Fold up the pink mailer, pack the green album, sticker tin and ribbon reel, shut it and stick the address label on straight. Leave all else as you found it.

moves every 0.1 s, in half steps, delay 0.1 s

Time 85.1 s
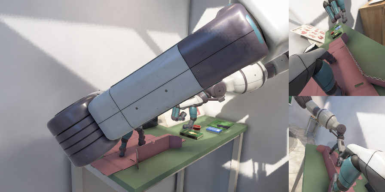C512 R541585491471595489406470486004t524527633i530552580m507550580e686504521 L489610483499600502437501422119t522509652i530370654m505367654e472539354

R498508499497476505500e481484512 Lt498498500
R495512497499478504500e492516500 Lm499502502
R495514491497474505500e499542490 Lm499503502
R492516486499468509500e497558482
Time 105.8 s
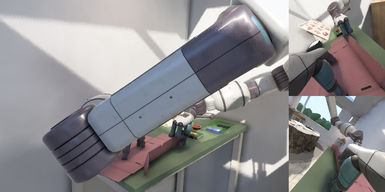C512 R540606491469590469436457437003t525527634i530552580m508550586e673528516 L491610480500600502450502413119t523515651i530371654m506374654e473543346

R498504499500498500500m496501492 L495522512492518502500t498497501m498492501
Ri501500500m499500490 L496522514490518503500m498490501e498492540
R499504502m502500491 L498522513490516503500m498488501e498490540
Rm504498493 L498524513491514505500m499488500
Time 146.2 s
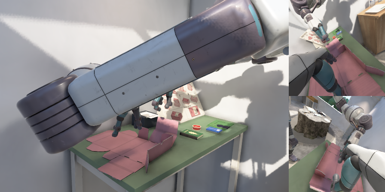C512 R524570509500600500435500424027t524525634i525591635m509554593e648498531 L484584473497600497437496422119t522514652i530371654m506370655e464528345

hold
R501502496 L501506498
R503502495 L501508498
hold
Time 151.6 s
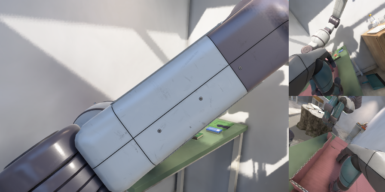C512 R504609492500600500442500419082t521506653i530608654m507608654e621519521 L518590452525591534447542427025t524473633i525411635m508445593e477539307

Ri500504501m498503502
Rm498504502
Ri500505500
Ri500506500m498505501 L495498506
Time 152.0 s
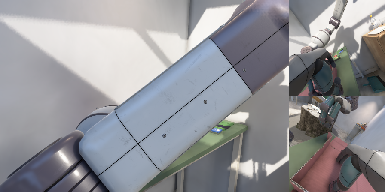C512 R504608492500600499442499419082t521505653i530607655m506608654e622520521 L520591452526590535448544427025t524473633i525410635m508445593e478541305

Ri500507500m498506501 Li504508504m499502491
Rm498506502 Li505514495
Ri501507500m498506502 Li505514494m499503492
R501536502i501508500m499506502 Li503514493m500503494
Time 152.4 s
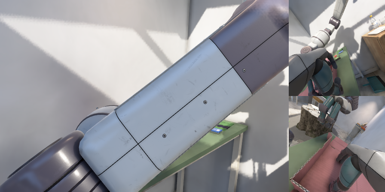C512 R504608492500600499442499418082t521506653i529608655m506609654e622520521 L520591452526590535448544427018t524473633i529422633m508447585e478541305

Rm499507502 Li501512492
Ri501508500 Li500512491
Ri501509499 Li499511490
Li499510490
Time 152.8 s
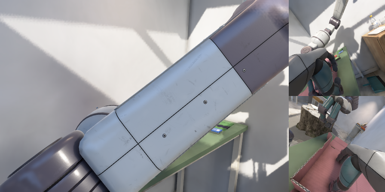C512 R504608493499600499442499419082t522507653i530609655m506609654e622520521 L520591452526590535448544427009t524473633i531437623m508450580e478541305

Li499509489
Rt500499500i500503500m498508502 Li499508489
Ri499501500 Li499507489
Ri499499500m497509503 Li499506489
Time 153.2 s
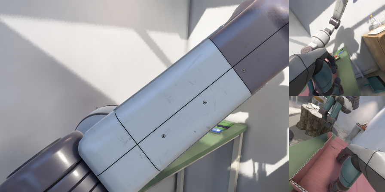C512 R504609492499600500442500418086t522505653i531616654m506608653e622520521 L520591452526590535448544427003t524473633i530449608m508450580e478541305

Ri499498500m497510503 Li499505488
Ri499497500 Li500504488
Ri500496500m498511503 Li500502490
Ri500495501 L493502504i500500493
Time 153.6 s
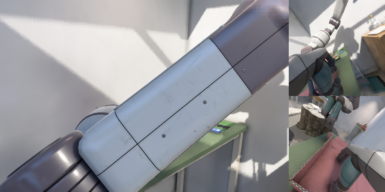C512 R504609492499600500442500418086t521505653i530615654m506608653e622520521 L520591452526590535448544427000t524473633i529456593m508450580e478541305

Rt500501500i500494501m498512503 L492500509i500498495
L492500509i500497496
Rt500501501i500493501m497513504 Li500497496
Ri500492501 Li501497496
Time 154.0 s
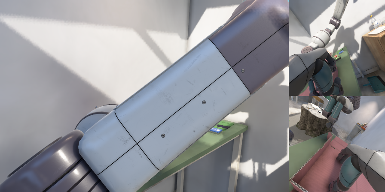C512 R504609492499600500442500418086t521505653i530615654m506608654e622520521 L519590453526590535448544427001t524473633i529453585m508450580e478541306

Rm497514503 Li501497496
Rt500499500i500498500m498509502 Li501497497
Rt500503500i500498500m499502501 L495508504i500497498
Rt500508500i500495500m500499500 L495534504
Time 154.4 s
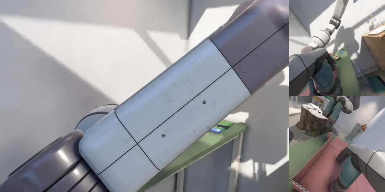C512 R504608492499600500442499418083t521506654i530611655m506608654e622520521 L519590453526590535448544427003t524473633i530449581m508450580e478541306

Rt500512500i500494500m500498500 L495562504500502500500e514522504
Rt500510500 L497572503e517526507
Rt500508500i499495501m499500501 L494562502e516522504
Rt500505500i499496501 L479538492e510508493
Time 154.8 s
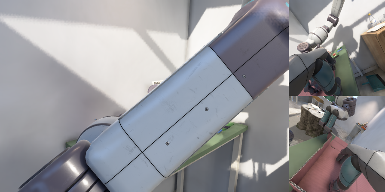C512 R504608492500600500442500418080t521508654i530610654m506607654e621520521 L519601453526590535447544427004t524473633i530448580m508450580e480545307

Rt500503500i499497501m499502501 L463516482e503494482
Rt500501500i500498500 L449500482e497486482
L445498490e493490492
Rt500499500i500499500 L441500505e494496506
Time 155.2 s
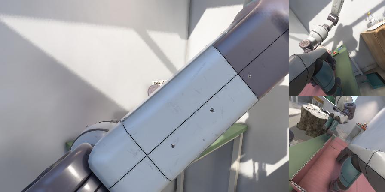C512 R504608492500600500442500418079t521509653i530610654m506607654e621520521 L512604449526590535447544427004t524473633i530448580m508450580e482545305

Rm500503501 L442502522e494502521
Rt500499500 L449500539e492506536
L460500548e491508545
L475498556e492512550
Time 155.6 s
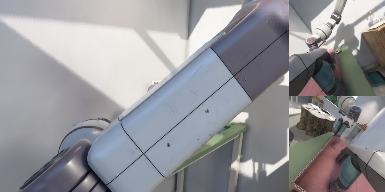C512 R504608492500600500442500418080t522508653i531610654m507607654e621520521 L502603454526590535447544428004t524473633i530448580m508450580e480545308

Rm499503501 L487498552e494510548
L495500537
Rt500498500
hold
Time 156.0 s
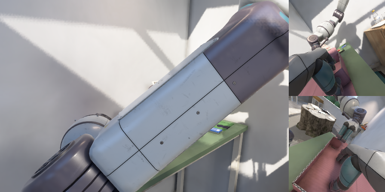C512 R504608492500600500442500418080t522508653i531610654m507607654e621520521 L499603462526590535447544427004t524474633i530448580m508450580e479547317

hold
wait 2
L501506502
hold
hold
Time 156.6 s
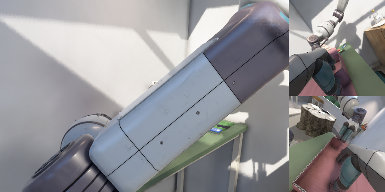C512 R504608492500600500442500418080t522508653i530610654m507607654e621520521 L500603462526590535447544427004t524474633i530448580m508450580e479547317

hold
L504502520
L513500536
L520500544t500499500
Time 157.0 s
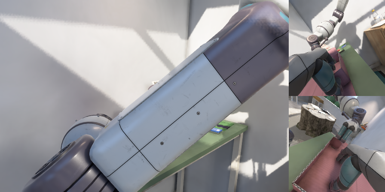C512 R504608492500600500442500418080t522508653i530610654m506607654e621520521 L500603463526590535447544427005t524474633i530448580m508450580e479547318

L522500539
L529502535
L533504527
L536506521e502504514
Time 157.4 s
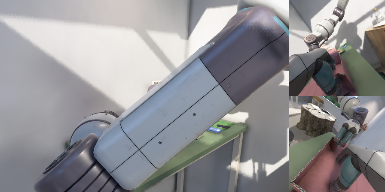C512 R504608492500600500442500418080t522508653i530610654m506607654e621520521 L505602470526590535447544427005t524474633i530448580m508450580e480549324

L532506515e500502508
L526506509
L516506504
L483500499
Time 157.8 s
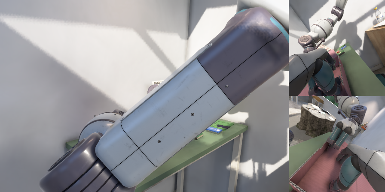C512 R504608492500600500442500418080t522508653i530610654m506607654e621520521 L513603473526590535447543427004t524473633i530448580m508450580e480550327

L451492496
L433484487
L436474476
L449460463
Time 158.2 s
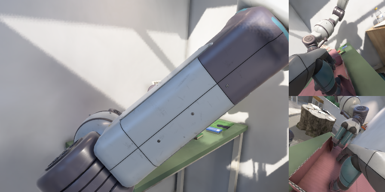C512 R504608492500600500442500418080t522508653i530610654m507607654e621520521 L506601472526590535447544427004t524473633i530448580m508450580e479549326

L456448459498500501500
L446464473490500507500e466452483
L427490493477500515500
L416510505470500519500
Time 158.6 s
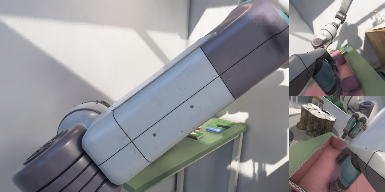C512 R504608492500600500442500418080t521508653i530610654m506607654e621520521 L496592464524591534446541426004t524473633i530448580m508450580e475542319

L417514509468500520500
L421522509468500520500
L427528514468500520500
L435542520469500522500
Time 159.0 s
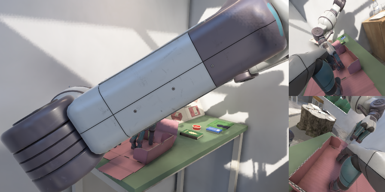C512 R504608492500600500442500418080t522508653i530610654m506607654e621520521 L479594464511598514442518420004t524473633i530448580m508450580e468534328

L442552528471500521500
L447564531471500521500
L455570530471500521500e499492586
L471570521481500514500
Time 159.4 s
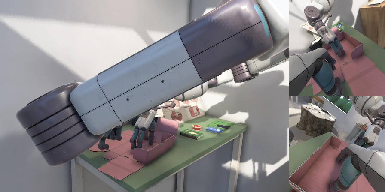C512 R504608492500600500442500418080t522508653i530610654m506607654e621520521 L467604467497600494441494419004t524473633i530448580m508450580e466531343

L487564512492500507500
L497554503
L499536504
L499520504
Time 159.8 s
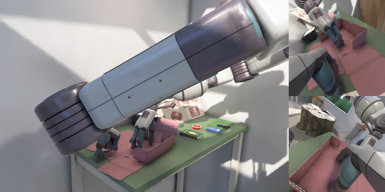C512 R504608492500600500442500418080t522508653i530610654m506607654e621520521 L463616469491598485442483420004t524473633i530448580m508450580e468533352

hold
hold
L505510511
L512508519
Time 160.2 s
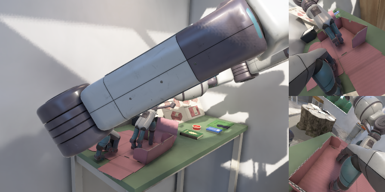C512 R504608492500600500442500418080t521508653i530610654m506607654e621520521 L463617470490598486442482420004t524473633i530448580m508450580e468534353

L516508524
L513508521
L513510521
L513510521
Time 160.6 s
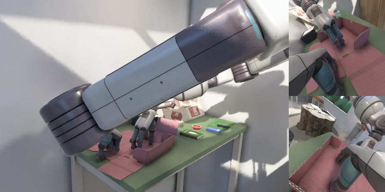C512 R504608492500600500442500418080t521508653i530610654m506607654e621520521 L465617472490598485442482420007t525477635i530448580m508450580e469534355

L514510519
L513508517
L511508515
L511506515
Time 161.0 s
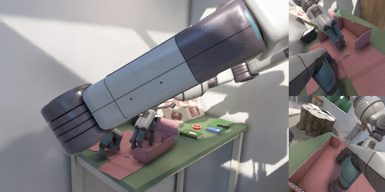C512 R504608492500600500442500419080t522507653i530609654m506606654e621520521 L465616473490598485442482420010t525479636i530448580m508450580e469534356

L510502514
L510500514
L508498512
L508494512
